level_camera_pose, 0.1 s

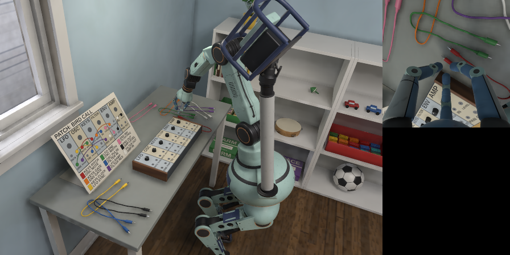R -2 971 1537, -24 96 12, 86 27 -43, 18, tips 0 -17 146, 15 8 147, -15 8 147. Base. Camera 1787, 4 58 81, 100 -7 0
R500743634476596512586527457018t500500500i500500500m500500500 B500500500

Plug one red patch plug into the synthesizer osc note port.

R501748638477596513585527454018i500499500
